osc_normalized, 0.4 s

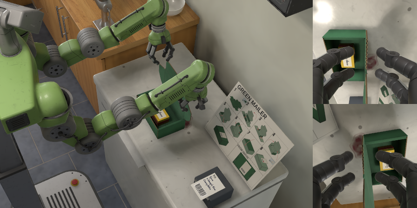R 620 -212 225, 3 20 -98, -98 18 1, 32, tips 19 -24 147, 18 24 147, -18 23 147, -18 -24 147. L 638 70 225, -2 -21 -98, 100 -6 0, 32, tips 19 24 147, 18 -24 147, -18 -24 146, -18 24 146. Base. Camera -55 -1093 1623, 31 53 -79, 88 -48 2

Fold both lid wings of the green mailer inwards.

[0.018, 0.029, -0.105, 0.009, 0.019, 0.002, 0.66, 0.000, 0.033, 0.000, 0.000, -0.035, -0.003, 0.000, -0.033, -0.001, 0.000, 0.033, -0.001, 0.007, -0.017, -0.100, -0.004, 0.013, 0.000, 0.65, 0.000, -0.032, 0.000, 0.000, 0.033, -0.001, 0.000, 0.026, 0.000, 0.000, -0.027, -0.001, 0.000, 0.000, 0.000]
